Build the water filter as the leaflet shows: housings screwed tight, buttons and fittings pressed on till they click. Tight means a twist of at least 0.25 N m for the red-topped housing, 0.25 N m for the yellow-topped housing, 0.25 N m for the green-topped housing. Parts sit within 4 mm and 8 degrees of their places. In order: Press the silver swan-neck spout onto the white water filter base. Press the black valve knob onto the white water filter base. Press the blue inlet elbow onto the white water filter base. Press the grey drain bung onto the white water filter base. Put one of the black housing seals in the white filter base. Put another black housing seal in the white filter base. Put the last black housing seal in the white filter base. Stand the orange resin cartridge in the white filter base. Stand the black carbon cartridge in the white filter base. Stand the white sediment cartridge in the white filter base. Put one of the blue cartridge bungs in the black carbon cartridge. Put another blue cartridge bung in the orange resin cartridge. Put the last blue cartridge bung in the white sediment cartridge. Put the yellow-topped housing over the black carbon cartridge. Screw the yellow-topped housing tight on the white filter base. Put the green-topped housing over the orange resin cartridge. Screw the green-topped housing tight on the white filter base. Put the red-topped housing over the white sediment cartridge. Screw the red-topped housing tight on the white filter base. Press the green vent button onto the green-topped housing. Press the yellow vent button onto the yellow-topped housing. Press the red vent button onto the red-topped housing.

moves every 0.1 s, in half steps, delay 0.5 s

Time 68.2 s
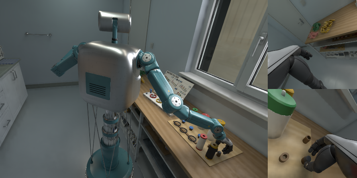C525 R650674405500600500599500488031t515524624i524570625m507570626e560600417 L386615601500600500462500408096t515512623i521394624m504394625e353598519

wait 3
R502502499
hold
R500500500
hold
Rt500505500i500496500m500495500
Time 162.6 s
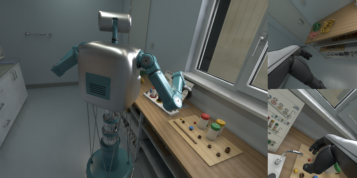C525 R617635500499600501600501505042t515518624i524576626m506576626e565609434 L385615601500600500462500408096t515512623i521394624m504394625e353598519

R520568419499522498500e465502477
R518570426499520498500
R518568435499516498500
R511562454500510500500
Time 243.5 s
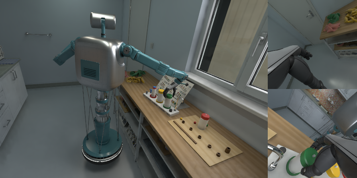C525 R593647534500600500402500479060t515509625i524584626m506584626e559576512 L352615674500600500462500407096t515512623i521394624m504394625e320599592

R502502499500604500500t503531494i498485498m499483496
R500502500500606500500
R500502500500608500500t502527495
R499502498500608500500t501523496i499488498m500487497
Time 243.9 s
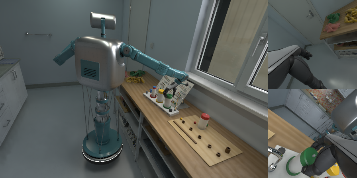C525 R593647534500600500401500487056t515511625i524581626m507582626e559577511 L352615674500600500462500407096t515512623i521394624m504394625e320599592

R500502497500608500500t501519497i499490499m500489498
R500502497500608500500t500516498i499492499m500490498e418526428
R500502497499608498500t501513498i499493499m500491498
R499502498499608498500t500512499i499494500m500492499e406532449
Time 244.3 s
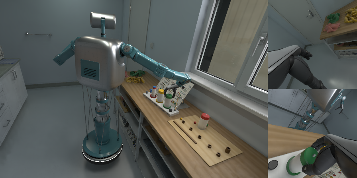C525 R593647534500600499419500559052t516513625i524580626m506580625e551580499 L352615674500600500462500407096t515512623i521394624m504394625e320598592

R499502498500608500500t500511499e408542466
R497502500502608499500e408566494
R497502500499608498500t500512499i499492499m500490498e415580518
R497502500499608498500i499491499
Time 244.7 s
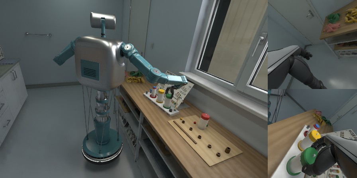C525 R593647534499600499487501599053t515513625i524581625m506581625e534586484 L352615674500600500462500407096t515512623i521394624m504394625e320598592

R497502500497608500500e451576553
R498502501497608500500
R498502501497608500500
R498500501497608500500
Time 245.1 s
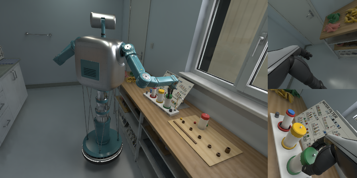C525 R593647534499600500562501579053t515513625i524582626m506582626e515598481 L352615674500600500462500407096t515512623i521394624m504394625e320598592

R498500501498608501500
R498500501500608500500
R497500503500608500500t499515498
R500500503497608500500
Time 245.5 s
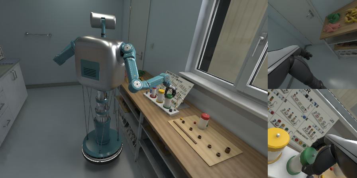C525 R593647534499600501599501511053t516513625i524581626m507581625e508614496 L352615674500600500462500407096t515512623i521394624m504394625e320598592

R501498502497608500500e549504634
R501498502498608501500e546490658
R500498503498608501500e551466661
R500498503498606501500e561442642
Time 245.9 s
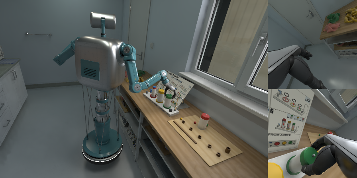C525 R593647534500600502577501436053t516512625i524581626m507581625e514623519 L353615674500600500462500407096t515512623i521394624m504394625e320598592

R501498502498606501500e572422615
R501498504498600501500t500514498i499494499e575414581
R501498504499562498500m500492499
R500498503499522498500t500513499
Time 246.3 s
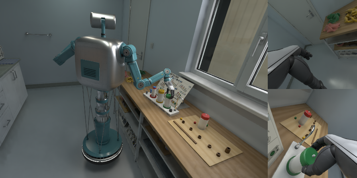C525 R593648534500600501507501400053t515512625i524580625m507580625e524621550 L353615674500600500462500407096t515512623i521394624m504394625e320598592

hold
R501498502
R498500501500500500500
hold
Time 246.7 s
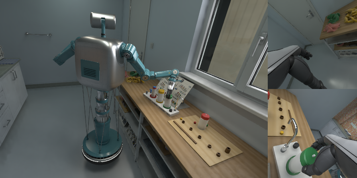C525 R593648534500600501438500422053t516513624i524581625m507581626e538606567 L353615674500600500462500407096t515512623i521394624m504394625e320598592

hold
hold
R501498502502496499500t498511499i499495500m499493499
R503498500502492499500t499504500i500498500m500497500e499496508
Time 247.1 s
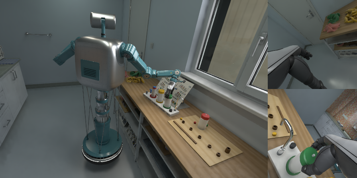C525 R593648534500600500434500425053t516513625i524581625m507581626e538606567 L353615673500600500462500407096t515512623i521394624m504394625e320598592

R503498500500492500500t500499500i500501500m501500500
R501498502500486500500t500499500m500501500
R503498500502450499500t499498500i500502500m500502500
R504500499502412499500t499498500i500502500m500502500
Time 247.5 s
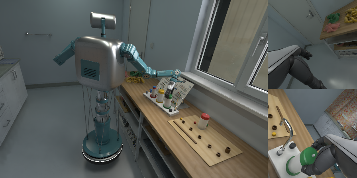C525 R593648534500600500434500425053t517512625i524581625m507581626e538606567 L353615673500600500462500407096t515512623i521394624m504394625e320598592

R504500499500392500500t500495500i500504500m500505500
R502500499500390500500t499496500i500504500m500505499
R502502499500390500500e416558451
R500502500499390498500m500501499
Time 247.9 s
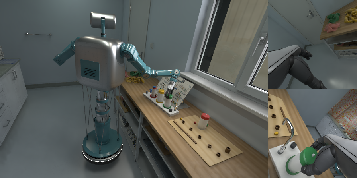C525 R593648534500600501448501415057t517511625i524583625m507583626e534608568 L352615674500600500462500407096t515512623i521394624m504394625e320598592

R500500500499390498500
R500500500500390500500e446532412
R502502499502390499500
R500502497503392500500
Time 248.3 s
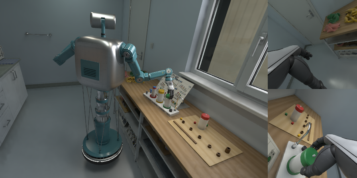C525 R593648534500600501525501403066t516507625i524587625m507588626e517620562 L352615674500600500462500407096t515512623i521394624m504394625e320598592

R500500497503392500500
R502500499502390499500
R502500499503390500500
R500500497501390502500
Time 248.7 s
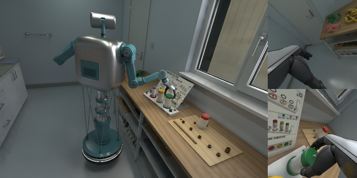C525 R593648534500600500588500452067t516506625i524588625m507588625e505628544 L352615674500600500462500407096t515512623i521394624m504394625e320598592

R500500497501390502500
R503500497503392500500e566452430
R503498497504392502500
R503498497501390502500
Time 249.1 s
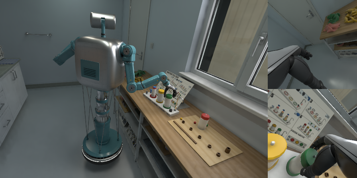C525 R593648535500600499595500531067t516506625i524588625m507588625e505626519 L352615674500600500462500407096t515512623i521394624m504394625e320598592

R502498499501390502500e592440484
R502498499501390502500
R503498500502390499500e594424499
R502498499500390500500e591410501
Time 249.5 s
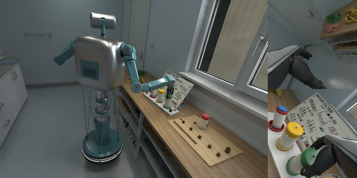C525 R593648534500600500543500590067t516506625i524588625m507588625e517616503 L352615674500600500462500407096t515512623i521394624m504394625e320598592

R500500497500392500500e588404514
R502498499500392500500e580408532
R502500499500392500500e567420545
R500498497500398500500
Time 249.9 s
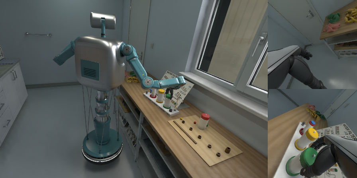C525 R593648535500600501463499593067t516506625i524588625m507588625e537601501 L352615674500600500462500407096t515512623i521394624m504394625e320598592

R500498497500436500500e522474526
R499500498500476500500
hold
hold
